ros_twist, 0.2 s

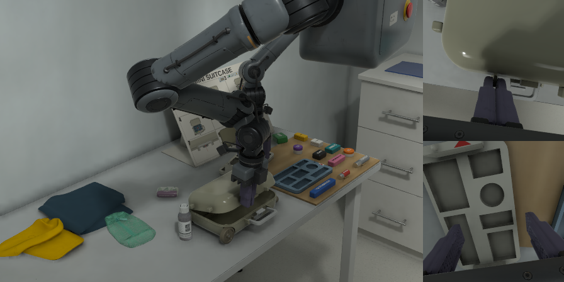R 418 -252 60, 0 0 -100, -100 -8 0, 88. L 234 102 112, 11 -2 -99, -17 -99 0, 5. Base. Camera -423 1209 877, 52 -75 -41, -83 -56 -4

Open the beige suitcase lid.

right_twist: {linear: {x: 0.000, y: 0.000, z: 0.000}, angular: {x: 0.00, y: 0.00, z: 0.00}}
right_gripper: {position: 0.088}
left_twist: {linear: {x: 0.072, y: -0.011, z: 0.164}, angular: {x: 0.03, y: 0.11, z: 0.00}}
left_gripper: {position: 0.007}
cmd_vel: {linear: {x: 0.000, y: 0.000}, angular: {z: 0.00}}
